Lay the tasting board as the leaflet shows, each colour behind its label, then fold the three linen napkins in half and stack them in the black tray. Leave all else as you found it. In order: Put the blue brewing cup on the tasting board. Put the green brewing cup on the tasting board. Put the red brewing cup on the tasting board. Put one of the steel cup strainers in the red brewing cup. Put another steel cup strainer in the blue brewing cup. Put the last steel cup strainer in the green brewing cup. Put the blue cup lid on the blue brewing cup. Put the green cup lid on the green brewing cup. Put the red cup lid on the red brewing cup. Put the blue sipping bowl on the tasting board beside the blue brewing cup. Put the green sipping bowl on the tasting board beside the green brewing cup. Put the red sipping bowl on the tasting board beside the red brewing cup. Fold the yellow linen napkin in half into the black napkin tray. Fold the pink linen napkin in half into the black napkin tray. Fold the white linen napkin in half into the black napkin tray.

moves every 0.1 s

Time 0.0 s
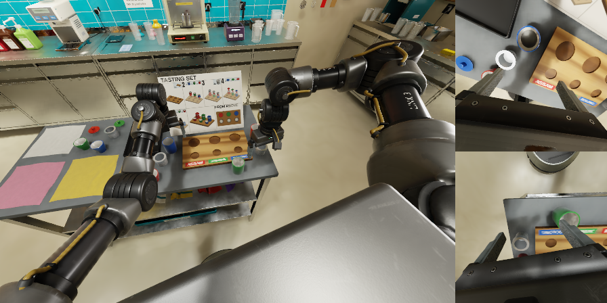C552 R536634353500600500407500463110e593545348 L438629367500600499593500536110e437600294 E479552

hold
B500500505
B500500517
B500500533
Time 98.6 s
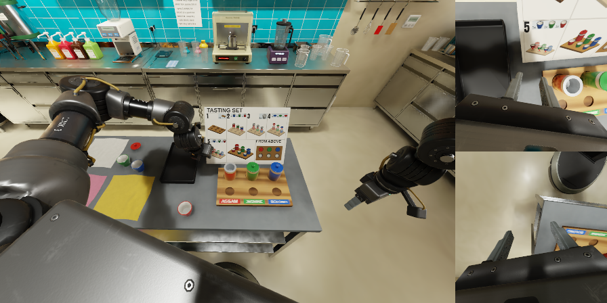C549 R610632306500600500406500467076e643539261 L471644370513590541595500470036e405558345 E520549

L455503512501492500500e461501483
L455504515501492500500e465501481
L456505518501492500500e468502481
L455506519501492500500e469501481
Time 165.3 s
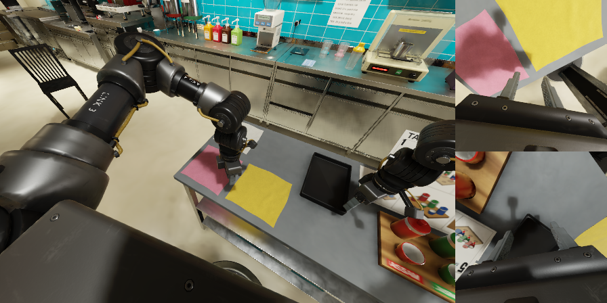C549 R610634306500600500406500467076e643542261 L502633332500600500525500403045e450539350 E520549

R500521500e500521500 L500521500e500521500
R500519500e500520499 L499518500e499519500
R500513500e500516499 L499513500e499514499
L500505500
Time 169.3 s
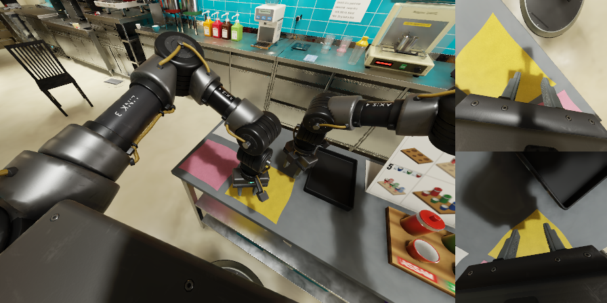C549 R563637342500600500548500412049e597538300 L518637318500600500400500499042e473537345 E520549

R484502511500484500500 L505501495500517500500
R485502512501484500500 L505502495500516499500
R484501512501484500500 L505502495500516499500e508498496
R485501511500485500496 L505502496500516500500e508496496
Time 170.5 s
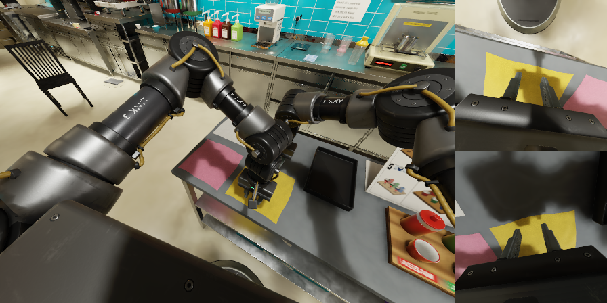C549 R549638353500600500585500447041e578540305 L523639313500600500414500551039e480536342 E520549

hold
L500500499
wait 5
R499500500
L500500500500501500500
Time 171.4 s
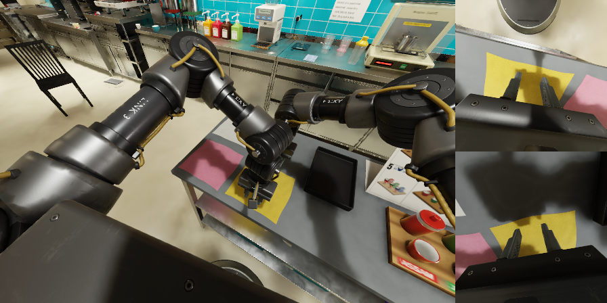C549 R549639353500600500585500447041e578540306 L523639313500600500414500552039e480536341 E520549

hold
hold
R499504500 L500503500
R499507500 L500507500
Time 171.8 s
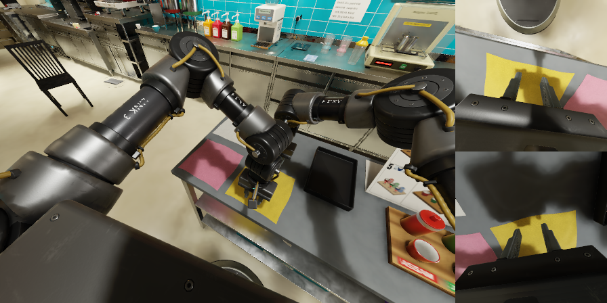C549 R549639353500600500585500447041e577540306 L523639313500600500415500553039e480537342 E520549

R499510499 L500509501
R499511499e502511501 L499510501
R499512499 L499512500
R499512499 L500512500
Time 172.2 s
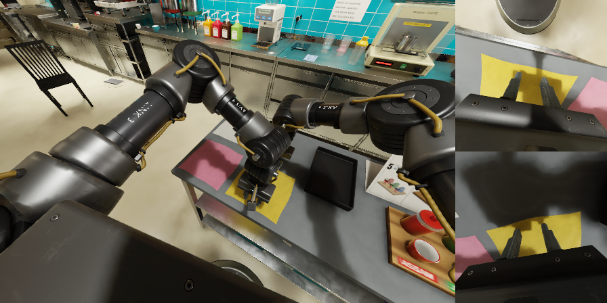C549 R548644353500600500585500447041e577545306 L523644314500600500415500553039e481541342 E520549

R499511500 L500511500
R500510500 L499510500
R500509500 L500508500
R500507500 L500507500
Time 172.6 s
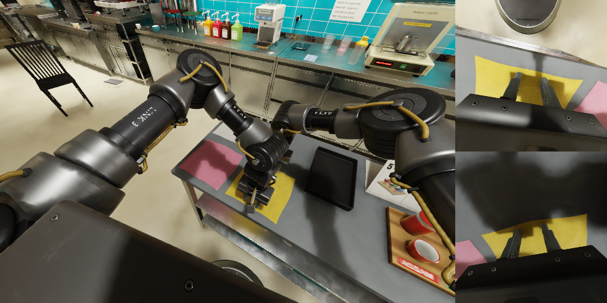C549 R548649353500600500585500447041e577548307 L523648314500600500415500553039e482544342 E520549

R500505500 L500505500
R500504500500500500497 L500504500
hold
hold
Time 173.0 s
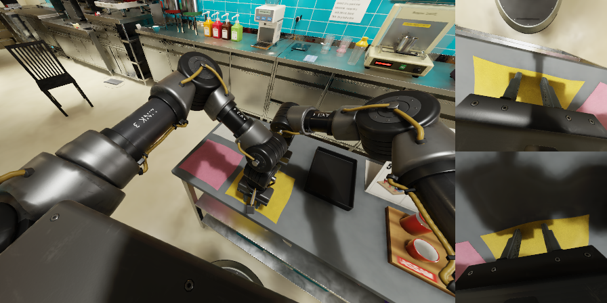C549 R548650353500600500585500447039e576549307 L523649314500600501415500553039e482545343 E520549

hold
hold
hold
R501504500500500500496 L500503500499500500496
R501503500500500500493 L500503500499500500493
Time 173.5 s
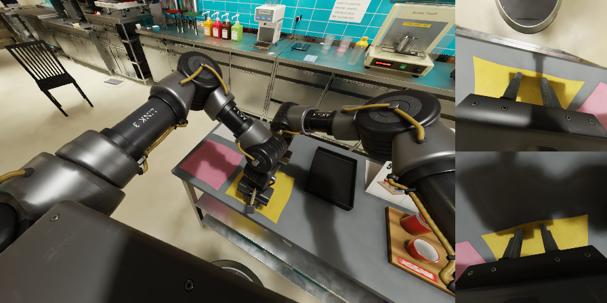C549 R548649353500600500585500447036e577549307 L523649314500600500415500553039e481545343 E520549

R500503500499500500494
R500503500
L500503500500500500497
hold
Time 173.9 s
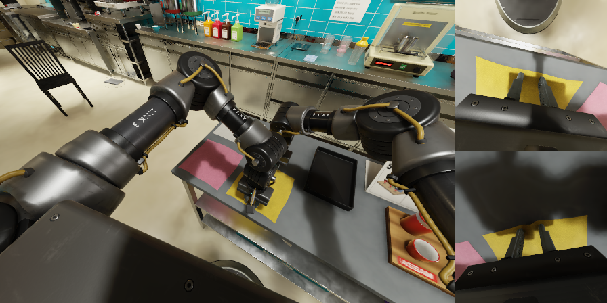C549 R548649353500600500585500447030e576549307 L523649314500600500415500553031e481545343 E520549

hold
R500501501500500500500 L500500501
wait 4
L500502500
R500502500500500500497 L500502500500500500497
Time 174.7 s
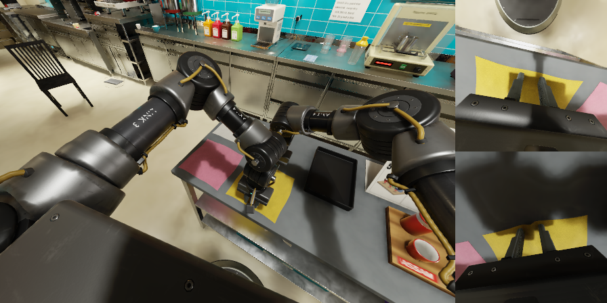C549 R548649353500600500585500447030e576549307 L523649314500600500415500552030e481545343 E520549

R500503500500500500496 L500502500500500500508
R500503500500500500508
R501502500499500500497 L500502500500500500497
hold
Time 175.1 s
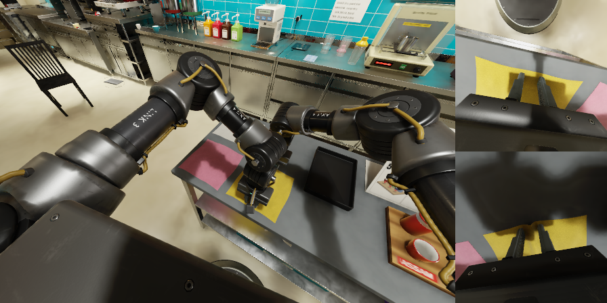C549 R548649353500600500585500448028e576549307 L523649314500600500415500552028e481545343 E520549

R500503500500500500500 L500502500500500500497
R501503500500500500497
L500502500500500500497
R501503500500500500497
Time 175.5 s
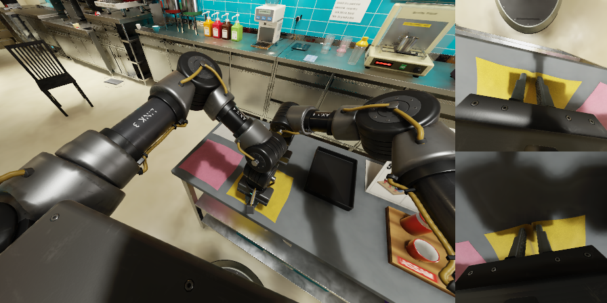C549 R548649353500600500585500448021e576549307 L523649314500600501415500552021e481545343 E520549

L500502500500500500497
R500503500500500500497
L500502501499500500497
R500503500499500500497
